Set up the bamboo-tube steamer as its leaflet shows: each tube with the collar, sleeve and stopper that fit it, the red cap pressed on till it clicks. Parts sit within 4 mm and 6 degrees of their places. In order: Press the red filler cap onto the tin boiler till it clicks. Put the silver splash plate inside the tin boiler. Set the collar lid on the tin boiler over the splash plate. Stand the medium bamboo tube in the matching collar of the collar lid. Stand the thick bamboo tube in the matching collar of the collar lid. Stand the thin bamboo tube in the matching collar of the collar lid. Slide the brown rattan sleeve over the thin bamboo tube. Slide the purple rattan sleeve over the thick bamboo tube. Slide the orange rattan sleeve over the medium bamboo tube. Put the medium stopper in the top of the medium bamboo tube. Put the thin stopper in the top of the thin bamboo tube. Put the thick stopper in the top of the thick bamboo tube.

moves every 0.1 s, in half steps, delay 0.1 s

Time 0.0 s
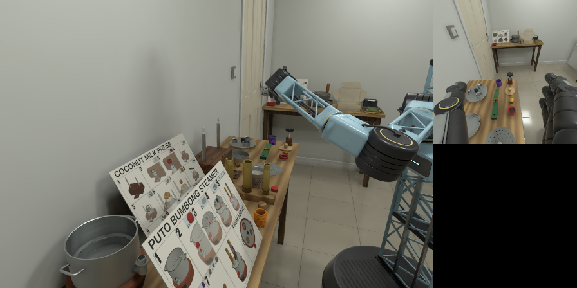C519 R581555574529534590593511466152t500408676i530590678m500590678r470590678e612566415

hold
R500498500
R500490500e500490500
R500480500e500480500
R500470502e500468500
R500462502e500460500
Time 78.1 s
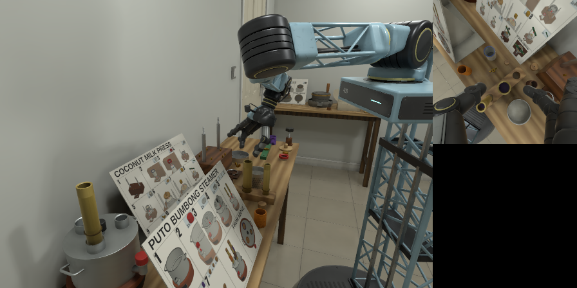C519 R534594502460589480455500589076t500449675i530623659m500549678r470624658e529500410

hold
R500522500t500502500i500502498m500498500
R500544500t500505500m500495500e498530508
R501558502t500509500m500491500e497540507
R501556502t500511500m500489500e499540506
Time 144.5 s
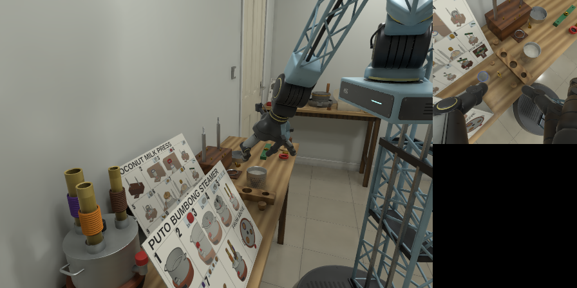C519 R538588465479586547591500541070t500452676i530625657m500545678r470625657e586430378

R524558532500506500500
R522564528499506498500e488616448
R519570528499506498500e483616461
R516584523499508498500e478620469
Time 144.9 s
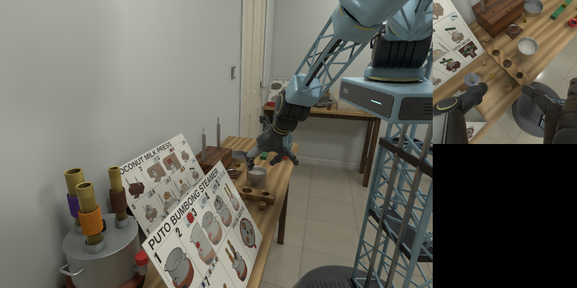C519 R543602473482586548593500536070t500452676i530625657m500545678r470625657e583460363

R513594518499508498500e475622478
R508598511497508499500e476618487
R505592507498506501500e479598495
R502572503498504501500e483570500
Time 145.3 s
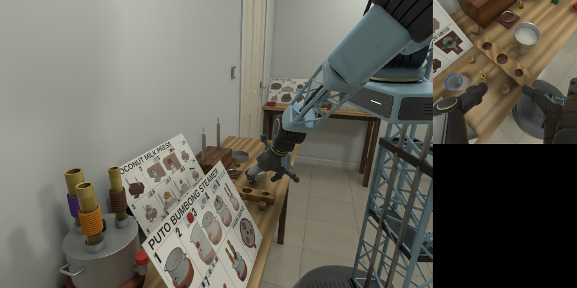C519 R545620475485586548595500530070t500452676i530625657m500545678r470625657e579479360

R501550502e488546501
R500524500499502498500e494522502
Re497506502
hold
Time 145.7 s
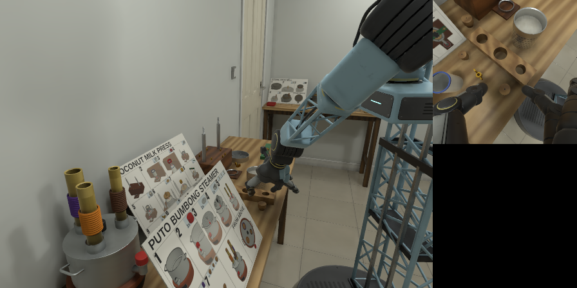C519 R545629475486587548596500529070t500452676i530625657m500545678r470625657e577490360

R500500500
hold
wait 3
R502520499t500502500m500498500
R503542498t500506500m500495500
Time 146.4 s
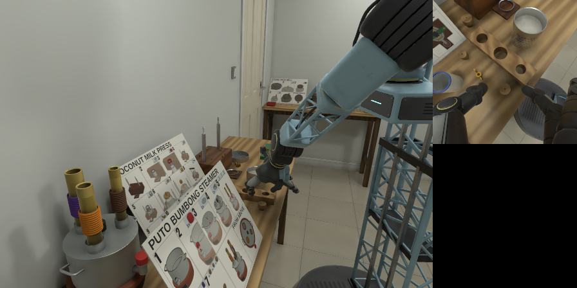C519 R545629475486587548596500529070t500452676i530625657m500545678r470625657e577490360

R504556499t500509500m500491500
R503554501t500511500m500489500
R503544501t500512500m500488500
R500532500t500512500m500488500
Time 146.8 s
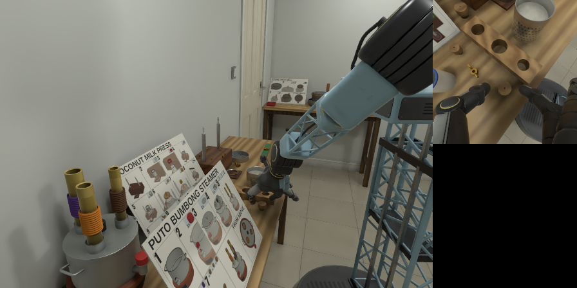C519 R546640475486586548596500528052t500461676i530625657m500536678r470625657e577503360

R500516500t500513499m500489500
R500506500t500503499i500499501m500498499
Rt500506498i500497503m500492498r500496503
Rt500502499i500499500m500497499r500500501
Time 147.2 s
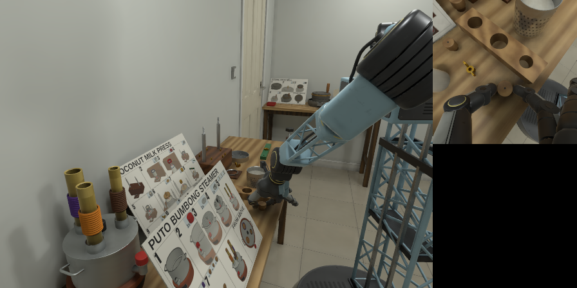C519 R546643475486587548596500529032t500472676i530625657m500526677r470625657e577505360

Rt500507499i500498502m500490498r500496503
R500494500500498500500t500510498i500495505m500485496r500494505
R500474500500496500500t500511497i500493506m500483495r500492506
R502450499498492501500t500511497i500491507r500492506
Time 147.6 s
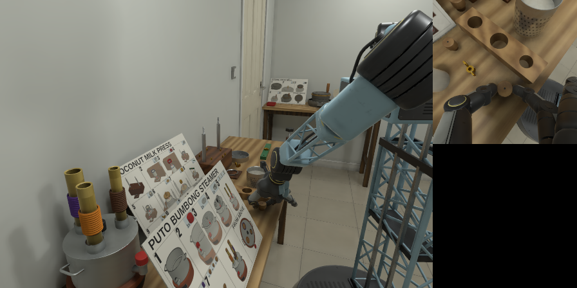C519 R546643475486587548596500529028t500473675i530620661m500524677r470620660e578505359

R502426499498482501500i500492506r500492506
R499412496500474500500i500493505r500492505
R491410477501468502500i500495503r500492505
R481416455501464502500i500496503m500483494r500492505
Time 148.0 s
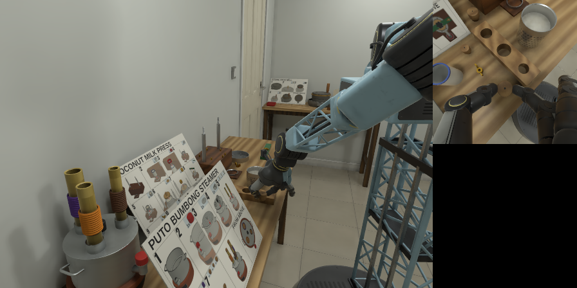C519 R546626474479587545590500543027t500474675i530610669m500524677r470609668e591499352

R472424432500466500500i500496502r500492505
R466430419500470500500i500496502r500492504
R461438413500474500500i500499501r500491504
R461444408501476502500i500496502
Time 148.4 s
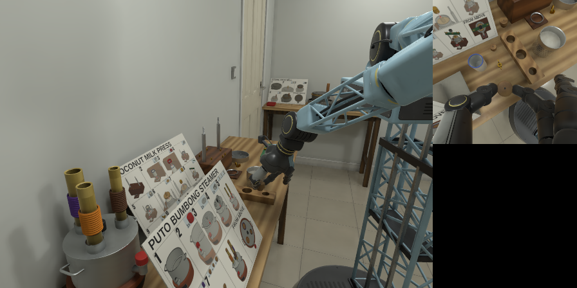C519 R539611460469587538578500563027t500474675i530604672m500524677r470600674e606483348

R458448405501476502500i500497501r500496502
R458450405500474500500i500502499e548416506
R457452406500474500500e543424509
R455452407500472500500
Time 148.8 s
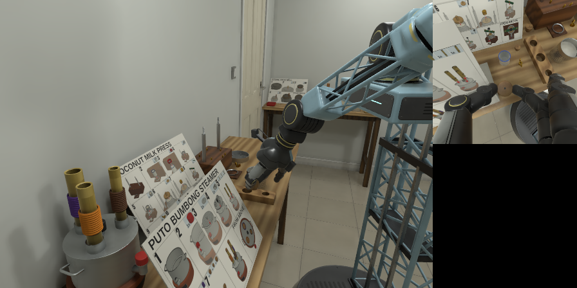C519 R532601442463587533567500574027t500474675i530599676m500524677r470595676e613468349

R449450409500470500500
R445450414498470501500
R439448419498470501500
R435448421498470501500
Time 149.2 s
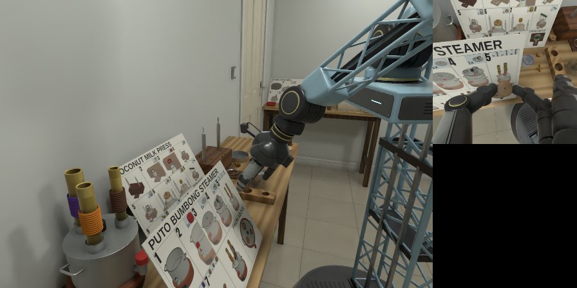C519 R521591423457587525550500587027t500474675i530606672m500524677r470594676e619453353

R429448425500468500500
R426448432500468500500e490470517
R421446438498470501500
R417448441498470501500
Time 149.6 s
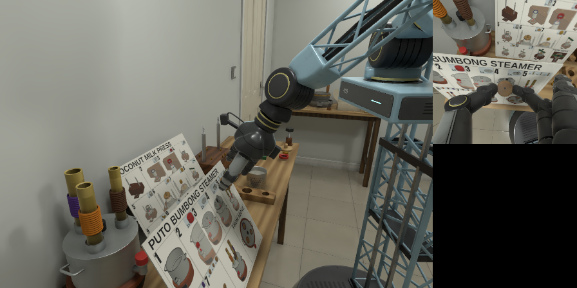C519 R507580407453587515529499596027t500474675i530606672m500524677r470594676e617443358

R410448448498470501500e465486517
R408450455500470500500e458492517
R405450459500470500500e450492520
R402448464498470501500e443492523
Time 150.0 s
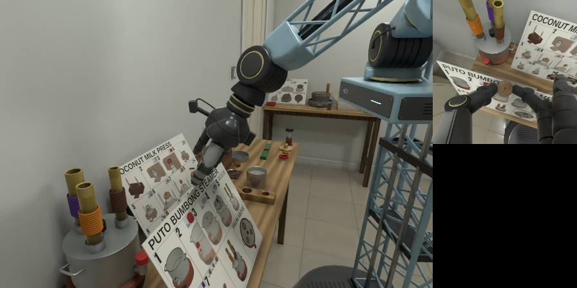C519 R489570395451587504508499600027t500474675i530606672m500524677r470594676e610440361

R400450468498472501500e439496525
R398450469498474501500e437500525
R398452469498478501500e437506525
R398452469498480501500e435510526
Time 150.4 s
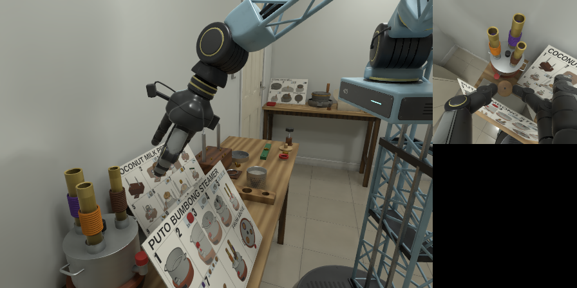C519 R468559387451587495488499599027t500474675i530606672m500524677r470594676e598439366

R398456469498476501500e430512529
R402462471498472501500e425512535
R422482479498468501500e428506540
R448502488498466501500e437504539
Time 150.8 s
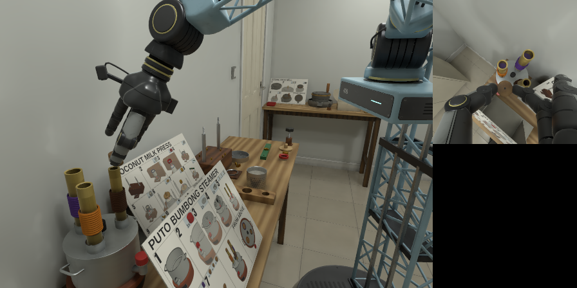C519 R447550381453587487471499596027t500474675i530606672m500524677r470594676e583442371

R474522494497476502500e457506525
R493536497496488501500e474512511
R502530499e488508504
Re497502502
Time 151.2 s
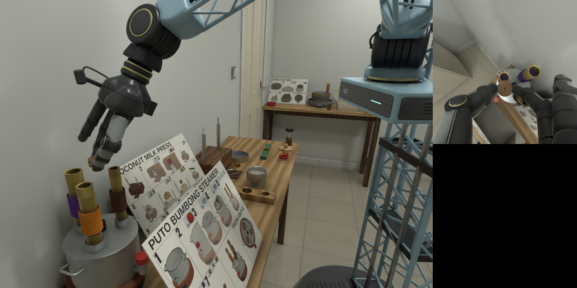C519 R440554378456587477455500589027t500474675i530606672m500524677r470594676e573445377

hold
hold
R484504491
R467508484
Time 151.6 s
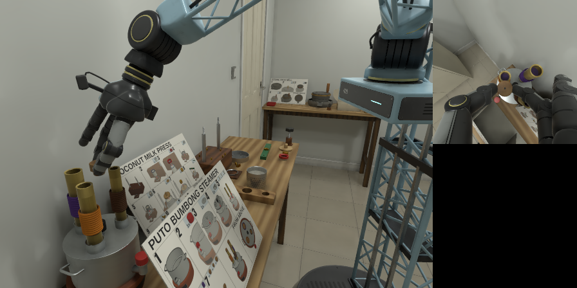C519 R440555379456587477455501589027t500474675i530606672m500524677r470594676e573445377

R463514485
R472516488
R487514492
R496514498
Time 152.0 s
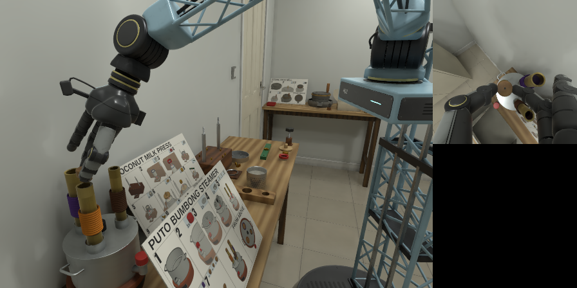C519 R433557376456587477455501589027t500474675i530606672m500524677r470594676e569450377

R498514501
R499514503
R500514500e498512494
R502516499
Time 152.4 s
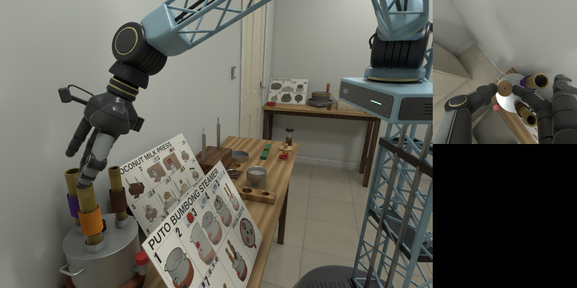C519 R433561375456587477455501589027t500474675i530606672m500524677r470594676e567453377

R502512499
hold
hold
hold
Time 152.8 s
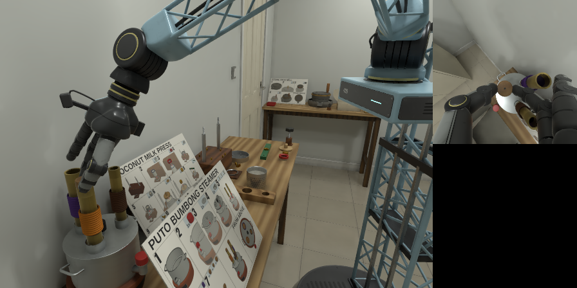C519 R433562375455587477455501589027t500474675i530606672m500524677r470594676e567453377

R500502500t500508498i500501499m500487496
Rt500503499i500501500m500496499
Rt500499500i500501500m500501500
hold
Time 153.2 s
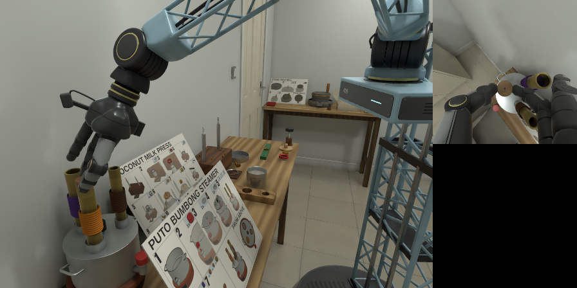C519 R433562375455587477455501589028t500473676i530605672m500524677r470594676e567453377

Rt500499500
R498498501t500499500m500501500
R498476501t500497500m500503500
R501454502500502500500t500492500i500507495m500507500r500510495
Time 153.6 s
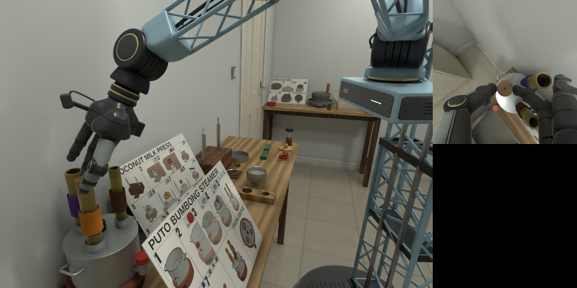C519 R433563375456587477455501589031t500472676i530605672m500526678r470594676e567454377

R505448504500514500500t500493500r500517491
R510458510499528498500i500513490r500517491e531496478
R518478526498536497500t500498500i500511492r500516490e535502473
R530496547497538495500r500514490e534500476
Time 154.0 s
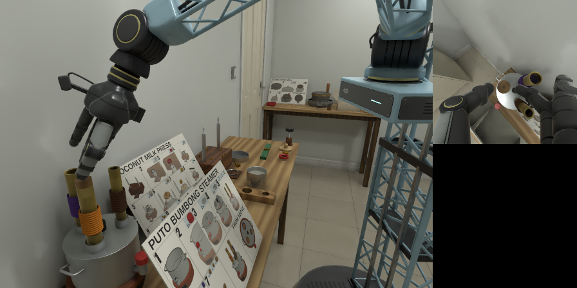C519 R433554376454587481464501593044t500465676i530609669m500532678r470609669e571450375

R546510573498538497500r500511491
R556518588498536497500i500505496
R561522591498532497500i500505495e526482492
R561526594498528497500i500505495r500504496e520488494
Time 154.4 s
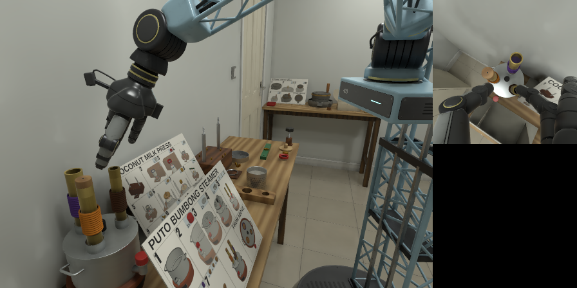C519 R444555392452588493493505600045t500465676i530619662m500533678r470621660e579447372

R559528593499530496500i500505496e517494493
R558526591499534496500i500503497e514498493
R557526589499538496500e511502492
R556526590499538496500i500505496e507508493
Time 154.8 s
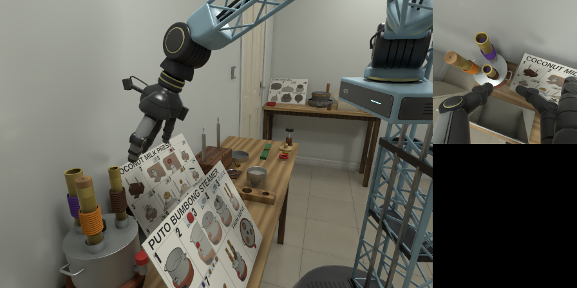C519 R454560409454589500513506599045t500465676i530620661m500533678r470622660e581445371

R557526589497538495500i500503497e504512492
R556526588497538495500
R556526588499540496500i500505496
R554526589499540496500i500503497e492516496
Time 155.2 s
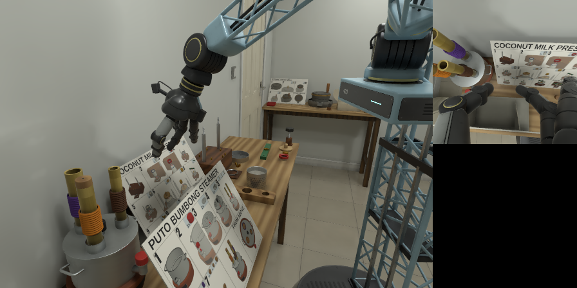C519 R468566430458590511543508590045t500465676i530617663m500533678r470622660e582446370

R556526588498538494500e486518497
R556526588497538495500i500505496e481520501
R556526590498538497500i500507494e478520503
R556526590499540496500e473522507
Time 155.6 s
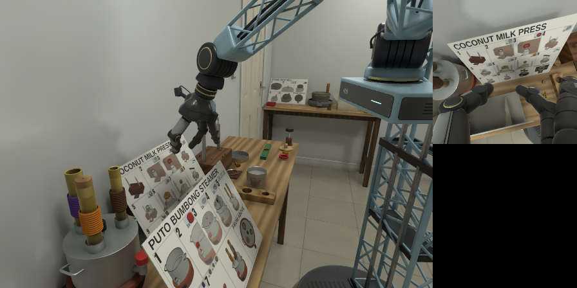C519 R478571446464591519564509577045t500465676i530617663m500533678r470622660e580449370

R552526586498540494500e470522509
R550528582497538495500i500503497e466526511
R548534576497538495500i500503497
R543538570499538496500
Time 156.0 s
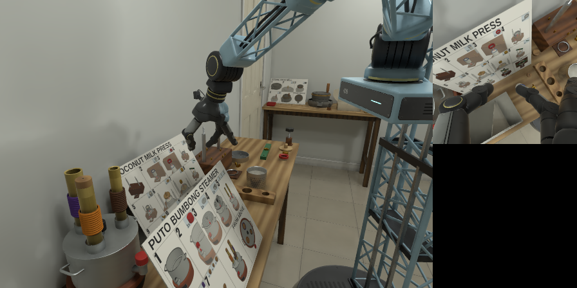C519 R489577465474593526583508555045t500465676i530622659m500533678r470622660e573453373

R538546561499538496500
R534552556497538495500e454552515
R530560550497538495500
R528566547497538495500
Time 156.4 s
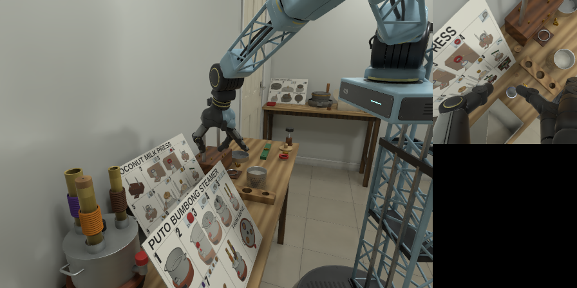C519 R498588479486594530596506527045t500465676i530622659m500533678r470622660e562464376

R522574538498538497500e453568520
R517580532498538497500e454574522
R514588524498538497500e457578522
R509592520498538497500e458580527
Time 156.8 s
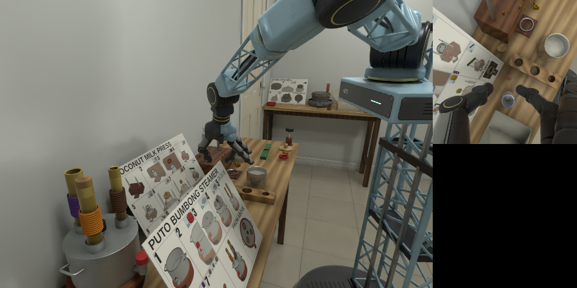C519 R503602486496595531600503502045t500465676i530622659m500533678r470622660e555475380

R507596514495536496500e462582526
R504594509496534498500
R501576504497526499500
R498554501499518498500
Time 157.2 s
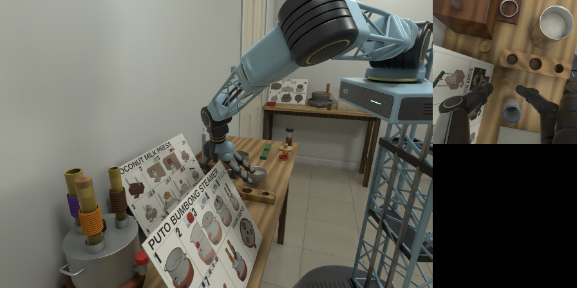C519 R505621490507595529597500475045t500465676i530622659m500533678r470622660e547492385

R500526500
R500508500
R499498498498500501500
R500500500
